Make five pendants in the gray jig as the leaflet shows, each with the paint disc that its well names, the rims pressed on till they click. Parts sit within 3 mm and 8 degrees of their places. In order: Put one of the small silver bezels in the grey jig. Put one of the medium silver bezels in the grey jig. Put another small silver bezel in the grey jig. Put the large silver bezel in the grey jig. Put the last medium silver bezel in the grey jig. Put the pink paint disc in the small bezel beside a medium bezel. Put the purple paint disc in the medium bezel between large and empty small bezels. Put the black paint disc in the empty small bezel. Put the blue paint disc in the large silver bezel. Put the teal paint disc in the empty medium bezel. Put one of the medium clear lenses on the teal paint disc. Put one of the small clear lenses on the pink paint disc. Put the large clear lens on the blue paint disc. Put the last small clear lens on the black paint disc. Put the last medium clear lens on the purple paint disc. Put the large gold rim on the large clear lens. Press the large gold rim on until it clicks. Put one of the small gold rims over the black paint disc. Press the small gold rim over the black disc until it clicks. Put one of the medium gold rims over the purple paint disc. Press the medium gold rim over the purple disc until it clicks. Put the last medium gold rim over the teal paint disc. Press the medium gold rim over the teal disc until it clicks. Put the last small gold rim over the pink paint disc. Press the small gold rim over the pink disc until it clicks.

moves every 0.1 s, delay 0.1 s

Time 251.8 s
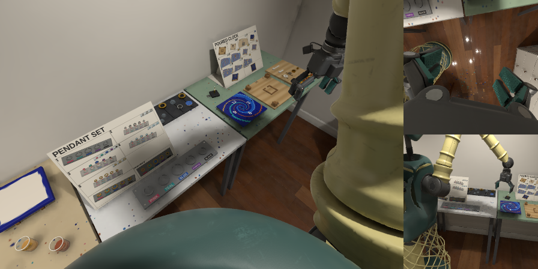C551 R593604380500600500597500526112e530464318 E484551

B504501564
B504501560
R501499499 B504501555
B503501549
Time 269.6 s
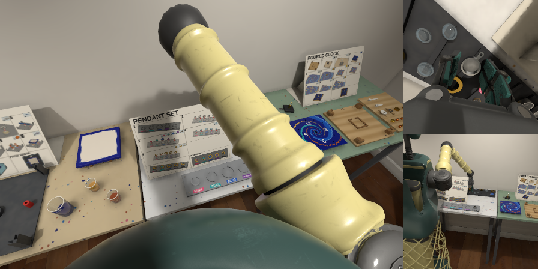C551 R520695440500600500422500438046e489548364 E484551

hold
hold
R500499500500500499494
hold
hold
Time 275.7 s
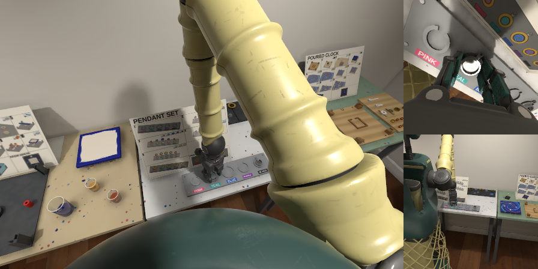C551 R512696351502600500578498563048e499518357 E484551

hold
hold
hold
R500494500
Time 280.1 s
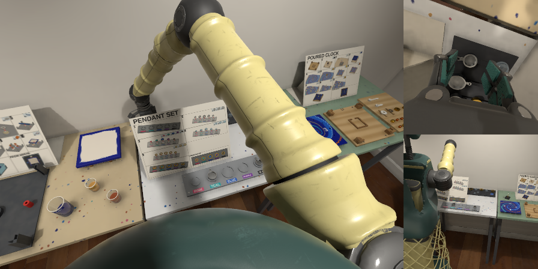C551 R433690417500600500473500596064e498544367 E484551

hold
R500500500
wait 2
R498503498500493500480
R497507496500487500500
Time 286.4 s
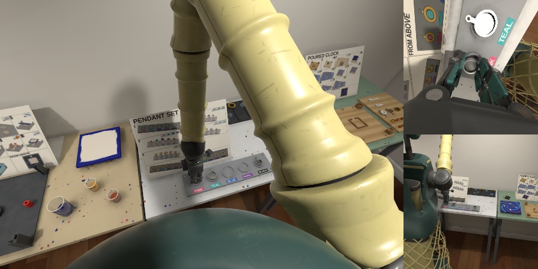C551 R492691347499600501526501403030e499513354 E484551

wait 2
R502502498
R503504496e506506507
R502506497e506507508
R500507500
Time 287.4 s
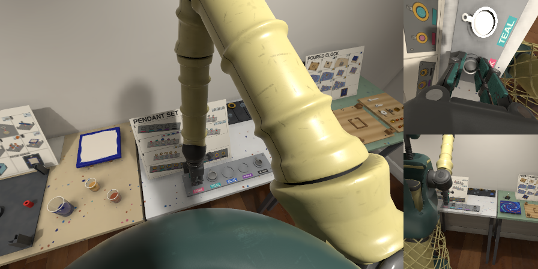C551 R493695346499600501526501403030e501518358 E484551

R500503500
hold
hold
R500501500500500500510
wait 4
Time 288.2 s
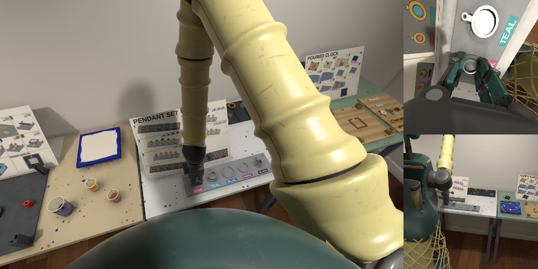C551 R493696346499600500526501404030e501518359 E484551

hold
hold
hold
hold
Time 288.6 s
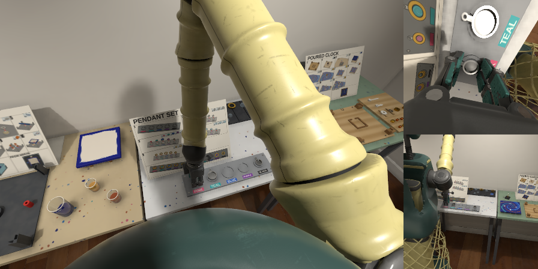C551 R493696346499600501526501404040e501519359 E484551

hold
R500494500
R500487500
R499476501
R498466503
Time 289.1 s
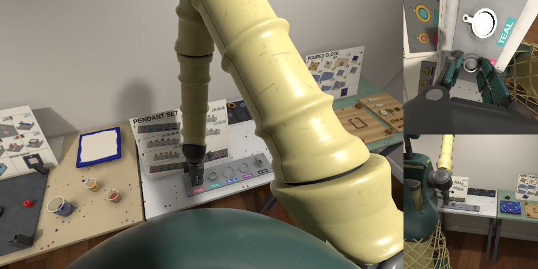C551 R493691346499600501526501404040e501513355 E484551

R495457509500496500500
R493455513500492499500
R494471510500493499500
R497490504
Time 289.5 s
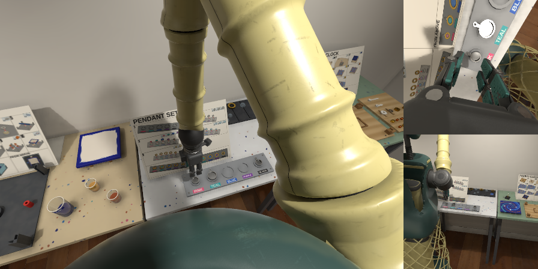C551 R490675350500600501533501406040e497499343 E484551

hold
hold
hold
hold
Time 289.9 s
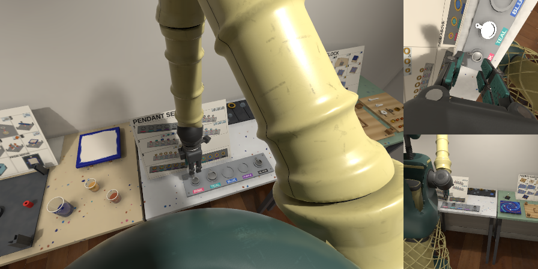C551 R490674350500600501534501406040e495496340 E484551

R498491504500495500534e503492494
R493473514500486500500e507477482
R489456522500478499500
R487449525500475499500
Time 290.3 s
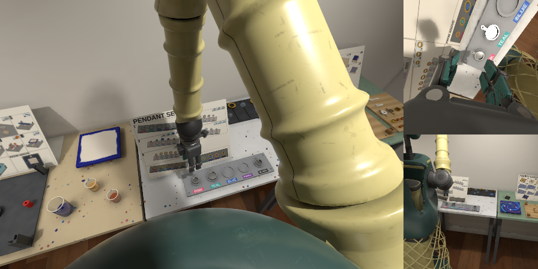C551 R488667354499600501546501411066e496492337 E484551

R485452525500475500500
R485455526499475500500
R485456528499475500500
R484457529500476500500
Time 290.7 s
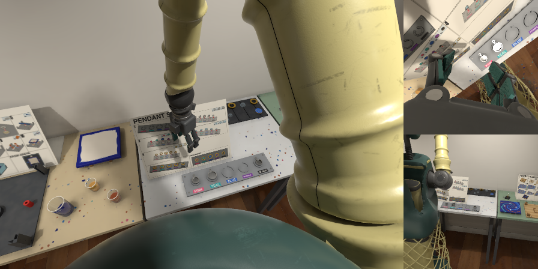C551 R482646365500600500575500434074e503478326 E484551

R483458531500476500500e526486496
R481461534500475500500e526492503
R480468538500476500500e523499510
R479475543500476500500e519506518
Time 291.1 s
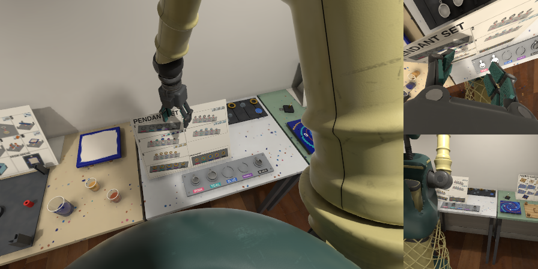C551 R475629379500600500594500466074e514472323 E484551

R478483545499476500500e515514526
R477493548500476500500e511522532
R477504548500476500500
R478515546500476500500
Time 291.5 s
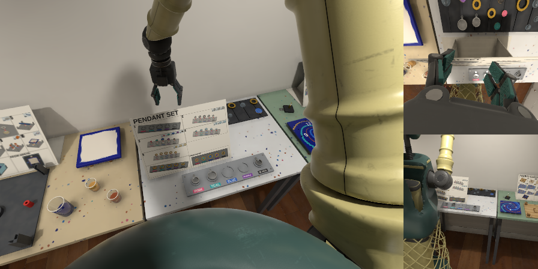C551 R466623399500600500600500502074e521477334 E484551

R479526542500479500500
R480534538501487501500
R481540532501495501500
R483545527
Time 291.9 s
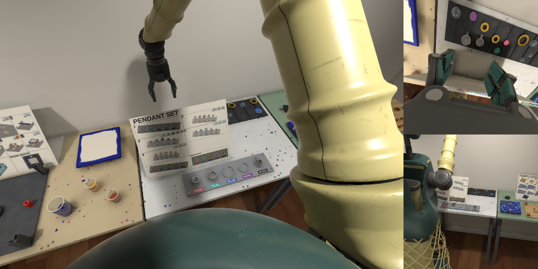C551 R458634417500600499596500527074e519494349 E484551

R485549522e483544524
R488551516501500501500
R490553510
R492554503
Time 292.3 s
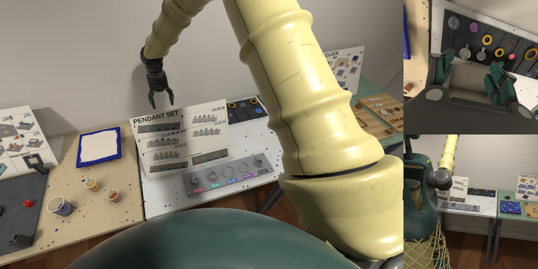C551 R453655426500600499596500527074e512513360 E484551

R493555496
R496554489
R498550483
R501542481e489520503
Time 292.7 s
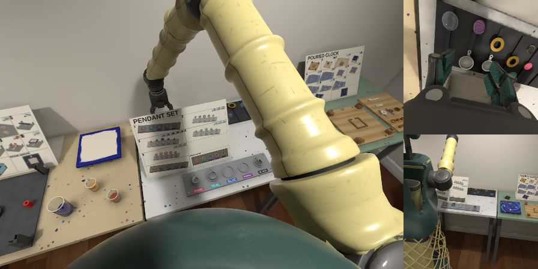C551 R450680423500600499596500527074e504531365 E484551

R502532482e492515502
R501520486e494508500
R501510491e496504500
R501503496e499501500
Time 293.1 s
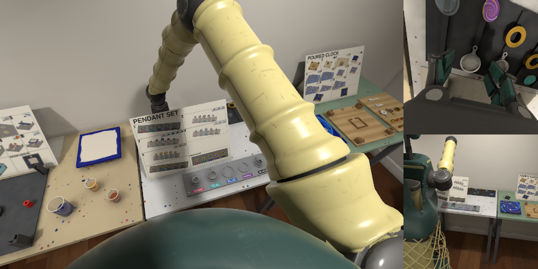C551 R451690417500600500596500527074e501535366 E484551

hold
R500500500
hold
hold
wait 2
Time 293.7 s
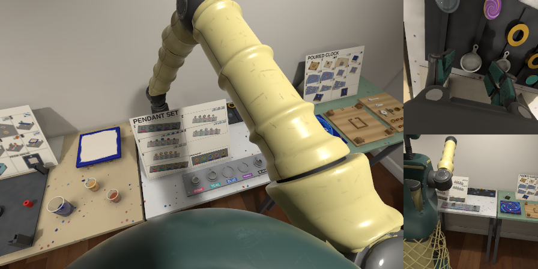C551 R451690417500600500596500527074e501535366 E484551

R500503501500500500486
R499506502
R499508502
R500509501
R500508500
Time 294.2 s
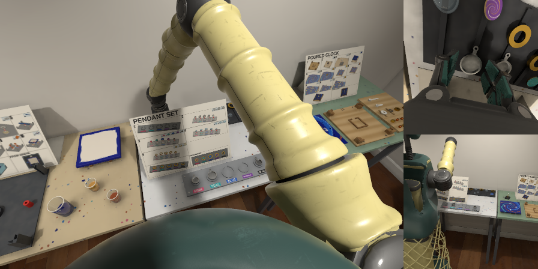C551 R451692418500600500596500527060e501538366 E484551

R500505499
R500502500
hold
R500500500500500500483
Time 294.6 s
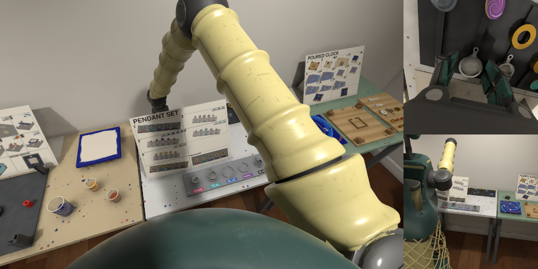C551 R451695418500600500596500527060e500540367 E484551

hold
hold
hold
hold
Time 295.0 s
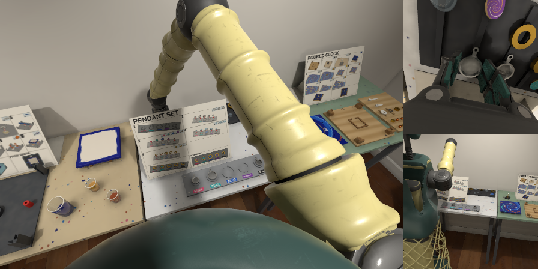C551 R451695418500600500596500527047e500540367 E484551

R500499500500500500494
hold
hold
hold
R500494499
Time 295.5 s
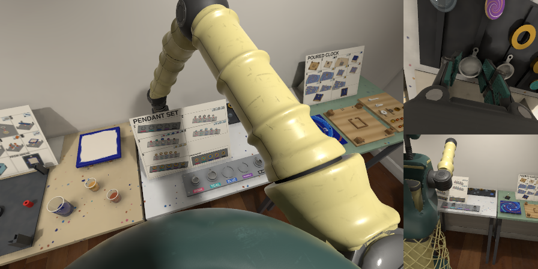C551 R451695418500600500596500527047e500540367 E484551

R501487500
R507478504
R516473507
R531476514
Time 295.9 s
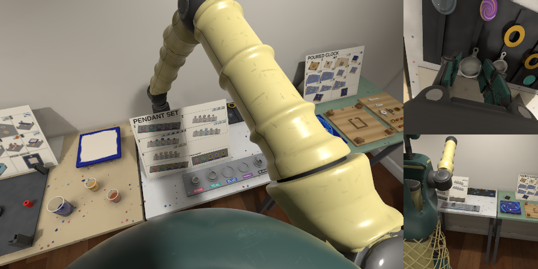C551 R454687420500600500596500527047e504533366 E484551

R543484520
R550491523e541494512
R551495522
R552497521
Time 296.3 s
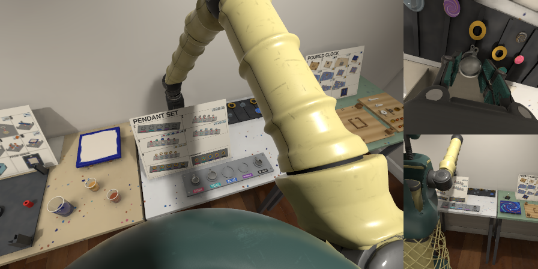C551 R474682428500600500596500527047e520529370 E484551

R552497520
R553498519
R553500517500500499500
R553501514e539501505
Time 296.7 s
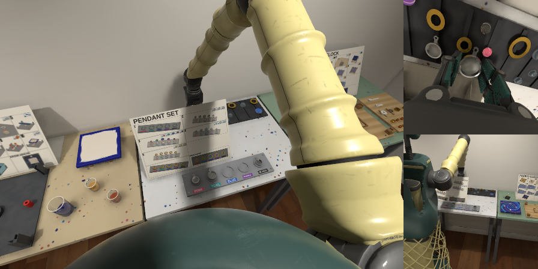C551 R497682436500600500596500527047e536529373 E484551

R554501511e541501504
R555501506e540499502
R555502500e537497499
R554503491e535494497
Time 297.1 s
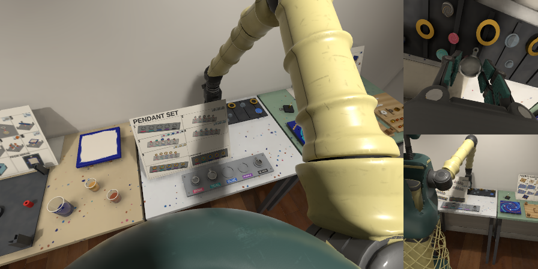C551 R521683438500600500596500527047e553528373 E484551

R553503483e534491495
R548501475e530487493
R545501467e526485491
R538500459e520481489
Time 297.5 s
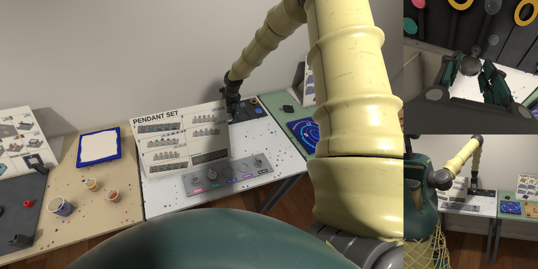C551 R540684430500600500596500527047e564525371 E484551

R532498454e515479488
R526495450e508477487
R520494448498500499500e502476487
R514493446e494476488
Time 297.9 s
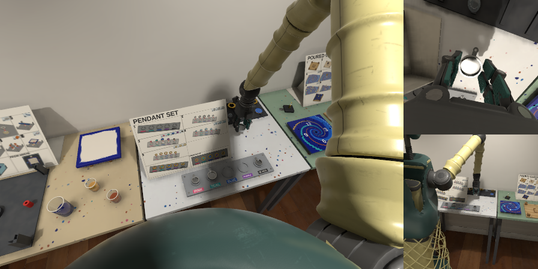C551 R553683410500600500596500527047e571515366 E484551

R508493445e488476489
R501494444e479479491
R494496444e469483493
R484501447e457491498
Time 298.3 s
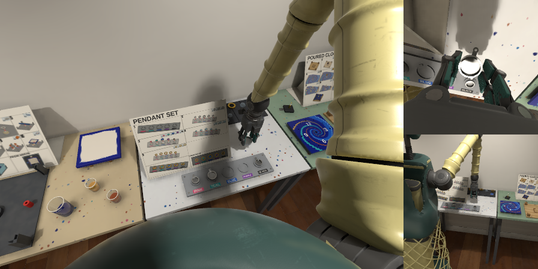C551 R555680387501600500596499527047e566506361 E484551

R475507452e447499502
R467514457e438509505
R463518462e438516504
R465518469e445518503
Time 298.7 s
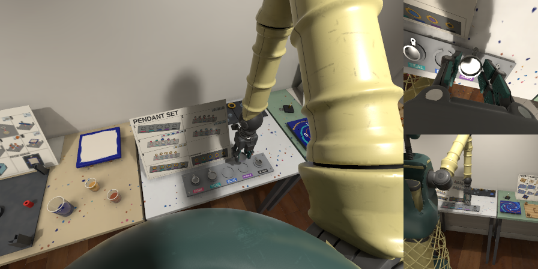C551 R542685365501600499596499527047e536507362 E484551

R470516476e453518501
R478512484e469514501
R487508490e483509500
R494504496e494504501
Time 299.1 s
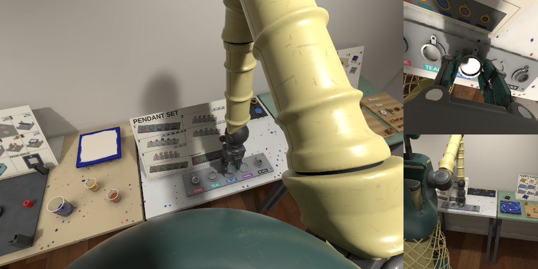C551 R532691358502600499596499527047e522512362 E484551

Re499501500
R500499500
hold
hold
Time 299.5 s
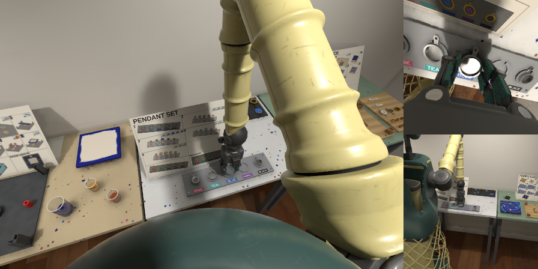C551 R531691357501600499596499527047e520513362 E484551

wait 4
R498502499
R497504499500500499500
R497506499
R498506500
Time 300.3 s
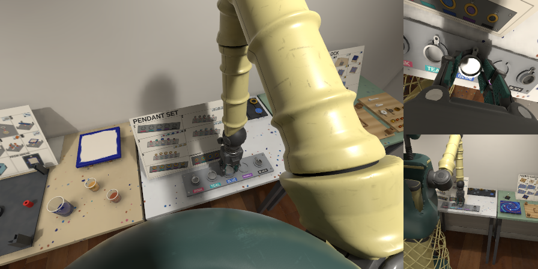C551 R531692357502600499596498527047e518514363 E484551

R500506500
R501506500
R500506500
R499505500
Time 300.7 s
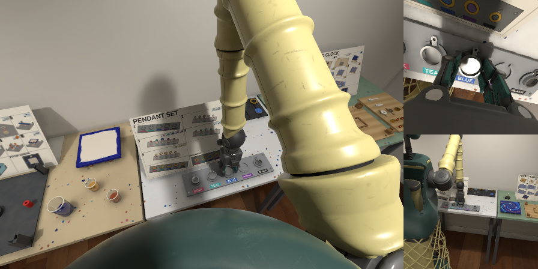C551 R530695357502600499596498527047e516517364 E484551

hold
hold
R500500500500500500510
R500500500500500500509
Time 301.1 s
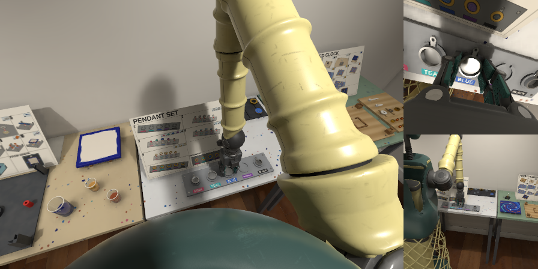C551 R530696357502600499596498527047e516518364 E484551

hold
hold
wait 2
R499495500
R500487500
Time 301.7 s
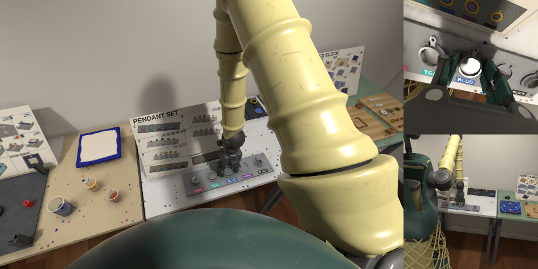C551 R531696357502600499596498527056e516518364 E484551

R503476502
R508468507
R520466516
R531470526500500500510
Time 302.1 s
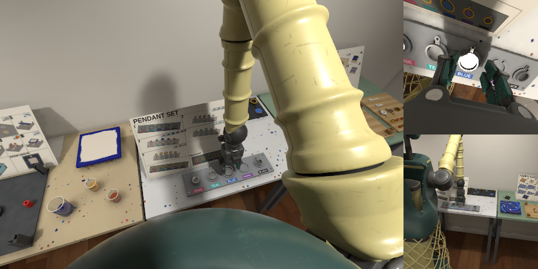C551 R532687359502600499596498527056e522509361 E484551

R537477533
R538483537
R535488542
R530492545e558501500
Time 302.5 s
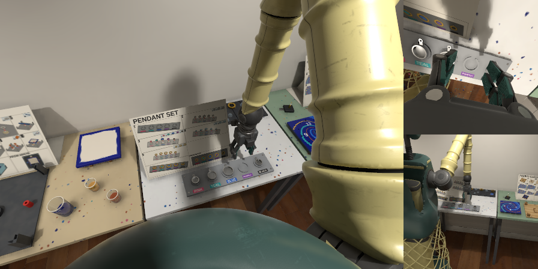C551 R547676372502600499596499527066e547498357 E484551

R522497549501500500500
R514502552
R504506554
R493508554
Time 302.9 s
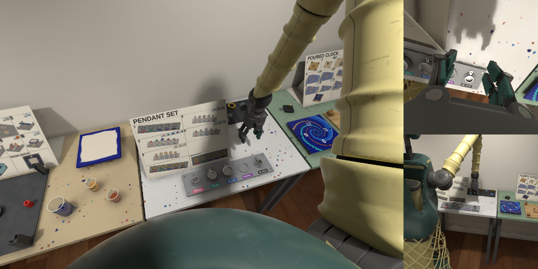C551 R558675395501600499596499527066e571505360 E484551

R485510552
R479511550
R473512547
R467511544e486529516
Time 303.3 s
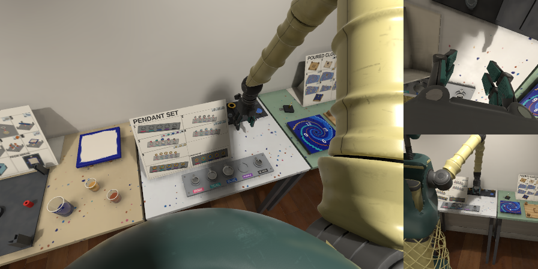C551 R553679415502600499596499527066e572513365 E484551

R460510539e482527515
R456508534501500501500e474523513
R451505526e467518511
R446503518e465515508
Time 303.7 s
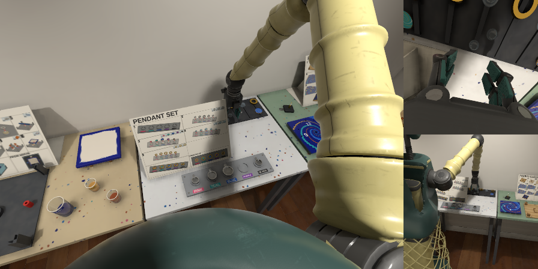C551 R535684434501600499596499527066e560527372 E484551

R443500510
R444498503
R444497497
R445498493
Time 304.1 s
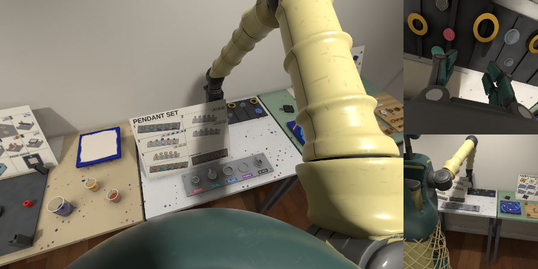C551 R515684438501600499596499527066e548530374 E484551

R445500490
R445502487501499501500
R448505483e465503495
R449508481e466506495
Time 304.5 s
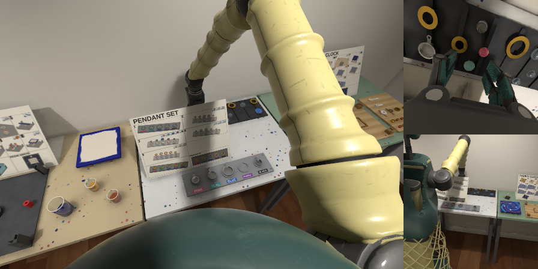C551 R491684435501600500596499527066e531531373 E484551

R455511481
R464512484
R476510488
R486507492
